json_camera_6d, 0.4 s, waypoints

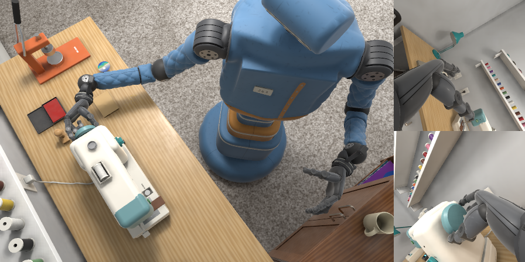R -396 9 1035, 55 81 -19, -78 42 -47, 49, tips 14 3 124, 28 91 125, 6 45 63, -13 42 57. L 343 178 880, -98 5 -20, -10 -96 27, 96, tips 17 13 122, 29 -106 124, 6 -107 125, -18 -107 121. Camera 1180, 0 -33 -94
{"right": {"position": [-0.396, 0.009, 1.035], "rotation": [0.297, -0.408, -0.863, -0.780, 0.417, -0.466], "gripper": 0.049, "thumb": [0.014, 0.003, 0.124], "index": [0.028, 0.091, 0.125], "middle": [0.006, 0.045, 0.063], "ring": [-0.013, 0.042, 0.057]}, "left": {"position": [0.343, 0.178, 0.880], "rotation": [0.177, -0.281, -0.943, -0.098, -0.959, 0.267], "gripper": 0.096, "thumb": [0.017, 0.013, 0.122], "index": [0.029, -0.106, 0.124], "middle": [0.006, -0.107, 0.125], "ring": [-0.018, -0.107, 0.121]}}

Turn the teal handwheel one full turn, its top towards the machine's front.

{"right": {"position": [-0.396, 0.008, 1.032], "rotation": [0.734, -0.471, -0.490, -0.520, 0.075, -0.851], "gripper": 0.034, "thumb": [0.021, 0.029, 0.123], "index": [0.026, 0.066, 0.125], "middle": [0.006, 0.045, 0.063], "ring": [-0.013, 0.043, 0.056]}, "left": {"position": [0.344, 0.178, 0.880], "rotation": [0.178, -0.282, -0.943, -0.099, -0.958, 0.268], "gripper": 0.096, "thumb": [0.017, 0.013, 0.122], "index": [0.029, -0.106, 0.124], "middle": [0.006, -0.107, 0.125], "ring": [-0.018, -0.107, 0.121]}}
